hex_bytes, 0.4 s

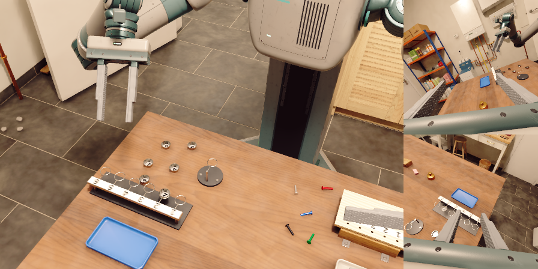R -190 592 641, -7 69 -72, -100 -5 4, 50. L 225 544 309, -97 7 25, 26 30 92, 128. Camera 785, 0 71 70, 100 1 0

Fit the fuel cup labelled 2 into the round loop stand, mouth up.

86C523A5273052E9EAC047FF8017FB800800800000
